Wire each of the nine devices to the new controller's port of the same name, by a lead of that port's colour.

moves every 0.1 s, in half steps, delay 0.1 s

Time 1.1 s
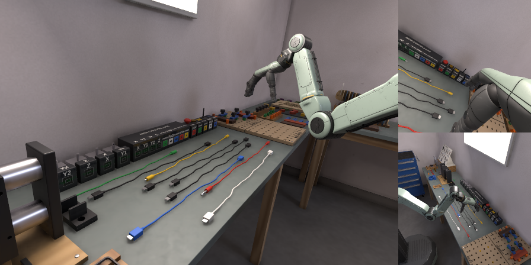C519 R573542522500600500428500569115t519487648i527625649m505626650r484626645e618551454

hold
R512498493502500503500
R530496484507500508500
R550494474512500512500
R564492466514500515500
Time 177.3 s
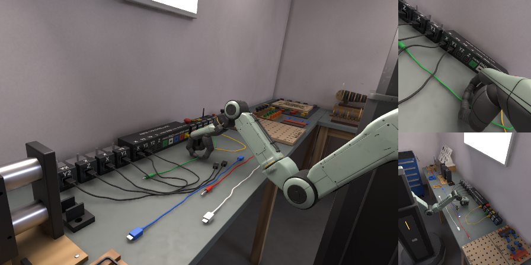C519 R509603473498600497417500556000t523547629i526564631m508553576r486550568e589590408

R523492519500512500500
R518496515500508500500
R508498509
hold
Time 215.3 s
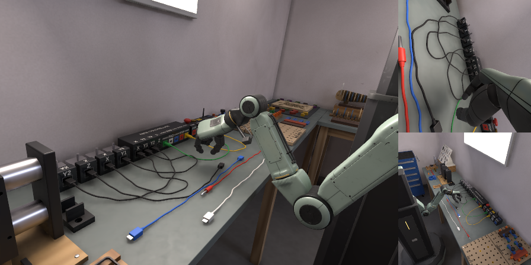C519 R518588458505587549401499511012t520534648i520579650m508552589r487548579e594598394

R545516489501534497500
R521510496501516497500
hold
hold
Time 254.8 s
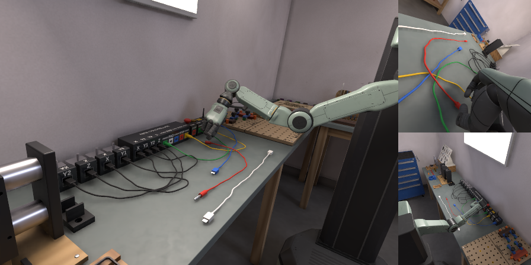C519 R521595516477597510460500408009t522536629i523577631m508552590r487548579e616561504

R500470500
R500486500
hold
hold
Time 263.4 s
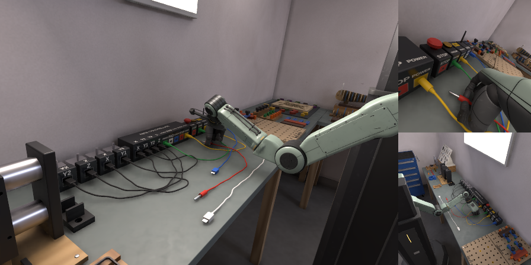C519 R521606517489599506538499592000t523543628i525570630m508553581r487549572e587577437

R500496500m500500497r500501497
R502476499501500502500
R501456502505502504500t501510496m500501497r500501498
R502452508505510501500
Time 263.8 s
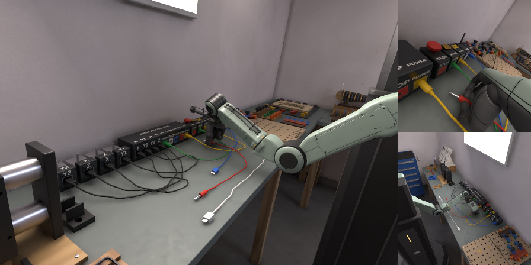C519 R521602517488599507538498592000t522543628i525570630m508553578r487550569e587577437

R500462516503518498500r500502499
R496484524503526493500
R491500527505526492500
R481510526502516496500
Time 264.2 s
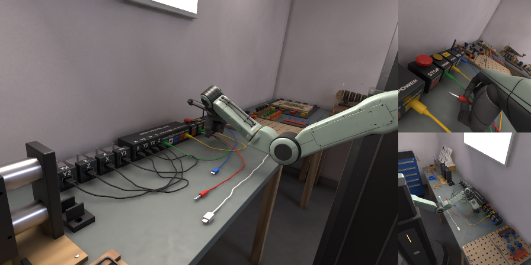C519 R521596521492599511552494585000t522543628i525570630m508554576r487552568e582571440

R472514524
R471514522500500500500
R475512517
R486506508
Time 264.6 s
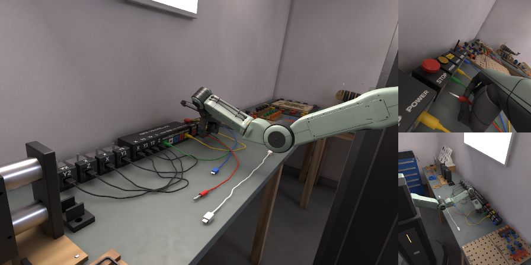C519 R516599526494599512556493583000t522543628i525570630m508554576r487552568e576562444

R496502500
hold
hold
R496498500501504502500
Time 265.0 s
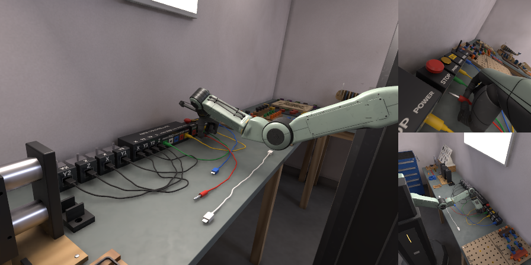C519 R514600527494599512556493583000t522543628i525570630m508554576r487552568e575560445

R493498500501508502500
R495498499503506501500
R499500498
R500498500500502500500
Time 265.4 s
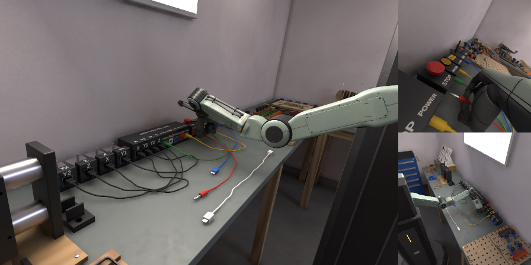C519 R513600527493599514559493581000t522543628i525570630m508554576r487552568e573558445

hold
hold
R498502501500502500500
R494502501500504500500
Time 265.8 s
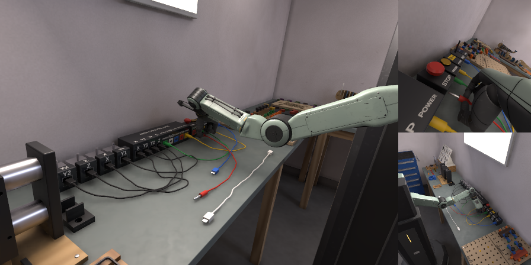C519 R513600527494599514560493580000t522543628i525570630m508554576r487552568e573557445

R492500502
R491500505
R492500507
R493498504
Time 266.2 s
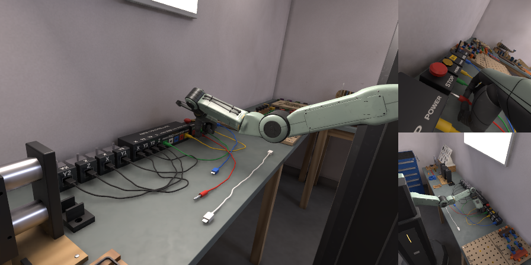C519 R511600528494599514561493579000t522543628i525570630m508554576r487552568e571554446

R497500502
hold
hold
R497500502501500502500t502512494i502488494
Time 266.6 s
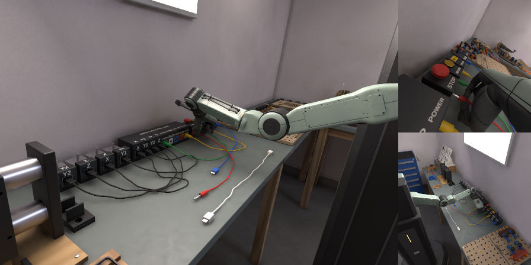C519 R511600529494599514561493579000t522543628i525570630m508554576r487552568e571552446

R491500505502500503500t503520489i503481489m500500501r500499501
R488498507503502505500t504524486i504477485
R485498507503502505500r499500500
R484498508503500505500i505476485m500500499
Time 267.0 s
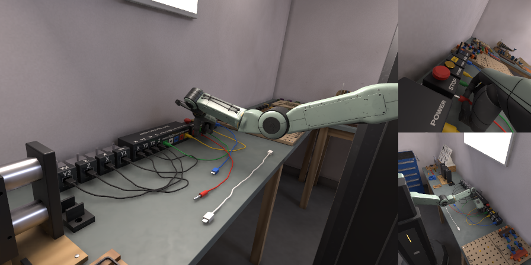C519 R510600530492598515562493578000t520545627i525570630m508554577r487551568e570551447

R480498510503500505500
R480500510502500503500
R480500510502500503500
R478500511503500505500
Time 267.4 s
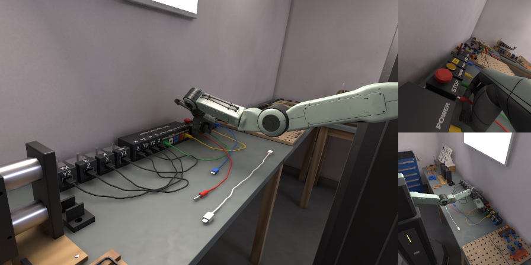C519 R508600531489598517563494577000t519545627i524570630m508554576r486552568e569550447

R475500513503500505500
R473500514503500505500
R472500515
hold
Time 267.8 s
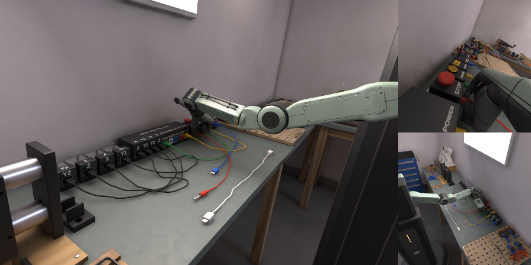C519 R505600532486597520565494576000t516546627i524570630m508554576r486552568e568547448

hold
R490502506501498502500
hold
hold
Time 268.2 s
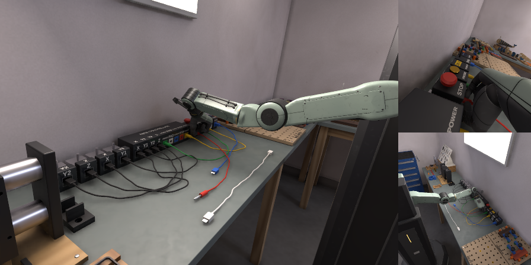C519 R504600532485597520565494576000t516546627i524570630m508554576r486552568e567545448

R495502503498496497500
R500500500496496493500
R502500496493496492500
R504500495493496492500
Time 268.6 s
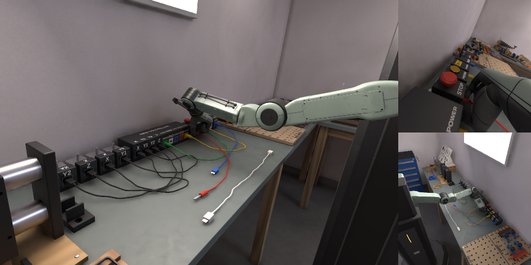C519 R505600532488598518564494577000t517545627i524569631m508554576r486552568e567545448

R505500497497498495500
hold
hold
Rt503512494i502487493
R505498497t499500500i500499500
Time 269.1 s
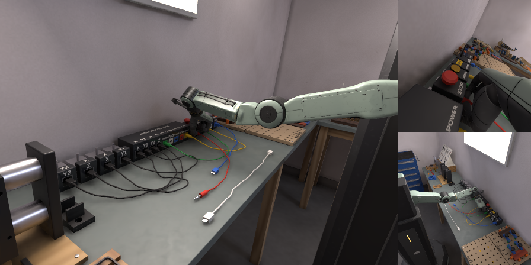C519 R505600532490598516562494578000t518545627i524569631m508554576r486552568e567543449

Rt500499500i500501500
R502498496
Rt500500499
R503496498t500499499i500500499
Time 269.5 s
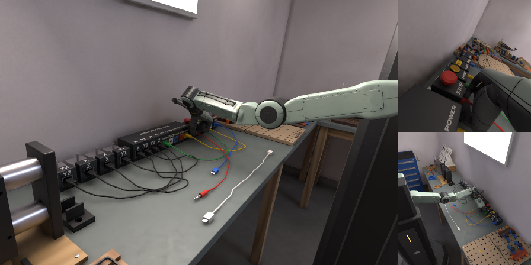C519 R505599532490598516562494578000t518543628i524571631m508554576r486552568e567543449

R510490494499498498500t500495500i499504499m500500501r500500501
R521486488498494497500t502494500i499506499m500499506r501498505
R527486483497492495500t503496501m500498509r501499506
R530486484497492495500t503498501i500501500m500498509r500499507
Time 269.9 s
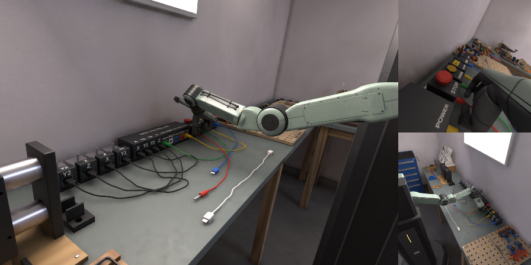C519 R508597530492599514560493580007t519538628i524576630m508553580r486550571e569549447

R527484486498494497500m500500507r500499506
R521488488498494497500r500498505
R512494493m500501503
hold
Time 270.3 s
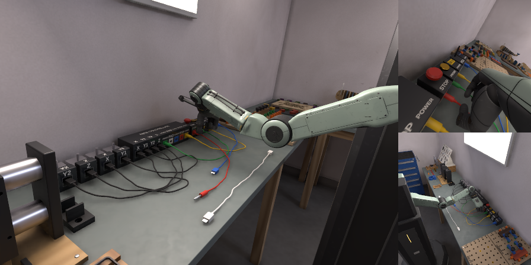C519 R514594527493599512556493583008t522537629i524576630m508552588r486548579e574558445

hold
hold
R503496475500490500500
R508496448498478501500
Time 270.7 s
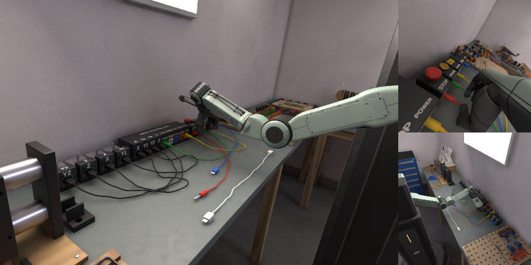C519 R514594526494599512555493583008t522537629i524576630m508552589r486548579e574558445

R512496434498472501500
R511494430498470501500
R511496426498468501500
R515496416497464502500
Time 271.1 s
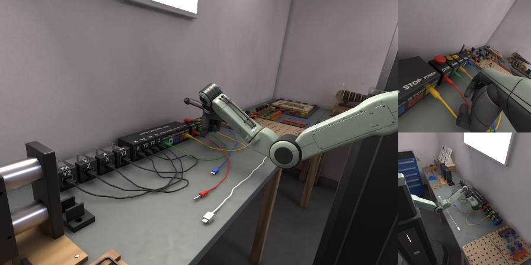C519 R516593511490599510535495593008t522537629i524576630m508552589r486548579e581572436

R514496407497460502500
R513496403497458502500
R515496402497458502500
R515498402495458503500
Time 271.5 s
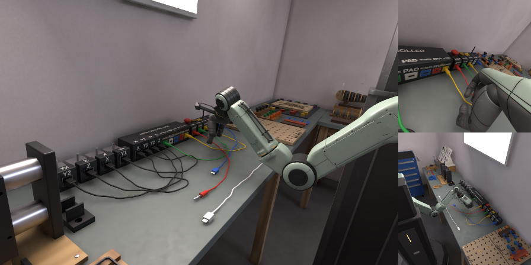C519 R519592490486599505506496600008t522537629i524576630m508552589r486548579e591585426

R512498401494458501500
R512498401496458500500
R513498403497458502500
R515498402495458503500
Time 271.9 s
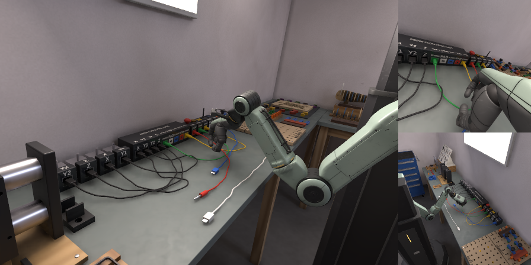C519 R522591468484599498474498597008t522537629i524576630m508552589r486548579e600593417

R513498403494458501500
R511498407496458500500
R510498409497460502500
R511498411495462503500
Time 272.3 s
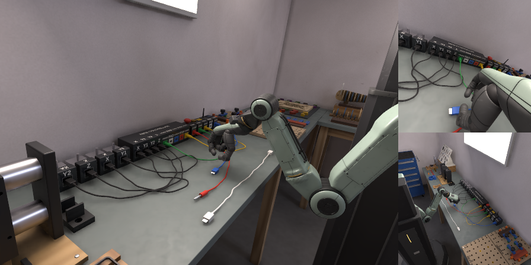C519 R525591447485598491445499584008t522537629i524576630m508552589r486548579e608598411

R510496417494464501500
R508496432496470500500
R506500452498478501500
R502500476
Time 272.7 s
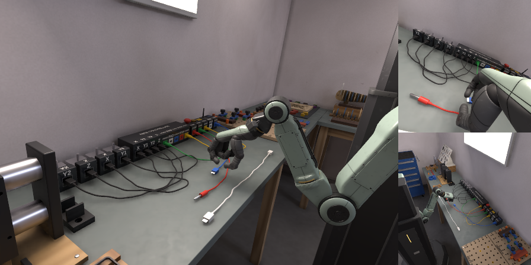C519 R527590430486598486427500568008t522537629i524576630m508552589r486548579e613600406

hold
R498500501497500499500
hold
R500500500
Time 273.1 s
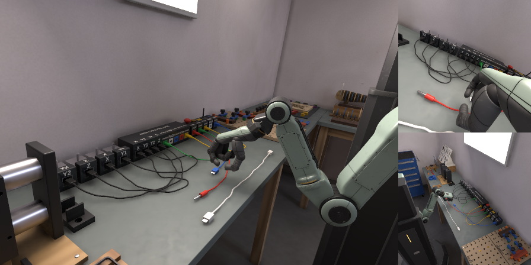C519 R527590429486598484425500566008t522537629i524576630m508552589r486548579e614601406

B502500500
B511500498
B525500495
B534500493
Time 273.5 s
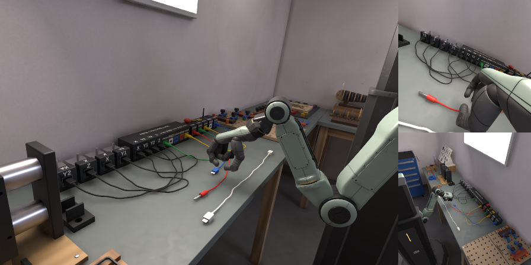C519 R526590427486598484425500566008t522537629i524576630m508552589r486548579e613601404

B533500493
B523500494
hold
hold
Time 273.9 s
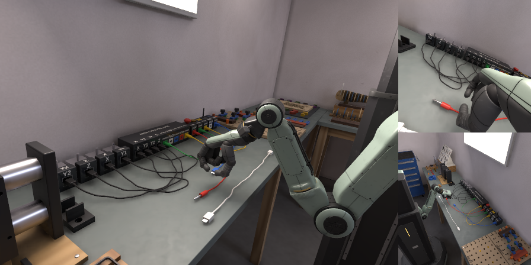C519 R519590418486598485426500568008t522537629i524576630m508552589r486548579e605601394

hold
hold
hold
hold
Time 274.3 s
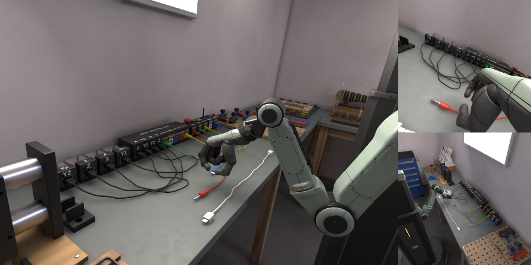C519 R519590419486598484426500568008t522537629i524576630m508552589r486548579e605601394

hold
R501516495500498500500
R500532488
R500536488500498500500
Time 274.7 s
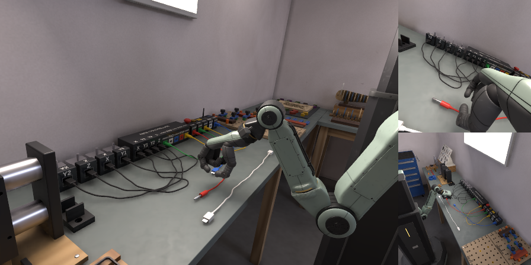C519 R519592418486598484426500567008t522537629i524576630m508552589r486548579e606601394

R501530490501498502500
R501518495
R502506499500498500500
hold
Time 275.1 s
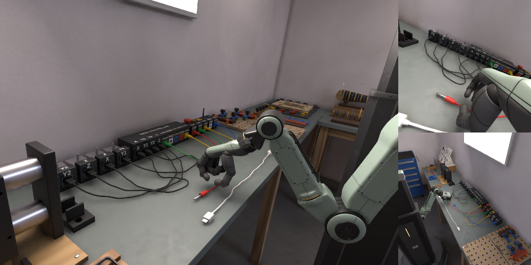C519 R519598416486598485425500566008t522537629i524576630m508552589r486548579e612603392

R500500500
R496502498t500501500i500499500
R487508487t500504500i500496500
R478516476i500495500
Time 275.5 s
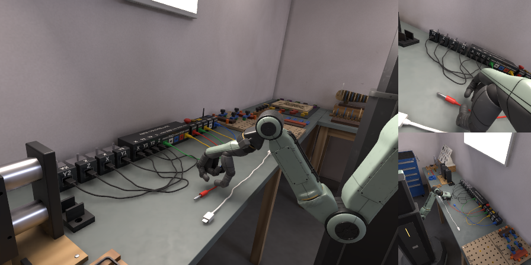C519 R519598416486598484425500566007t522537629i524575630m508552589r486548579e612603392

R477524474500498500500
R482528478
R491528489t500500499i500498499
R498524497t501507496i501492496m500500497r500501498
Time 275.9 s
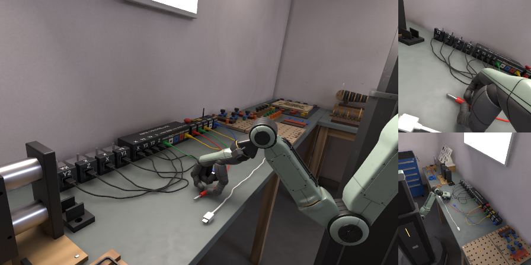C519 R514604411487598484424500565002t522541628i524571630m508552589r486548579e612603390

R499514498t500500501i500500501m499500500r500500501
Rt500501500i500498500r501500500
R500506500t501506497i501493497m500500497r500500497
Rt502509496i502491496
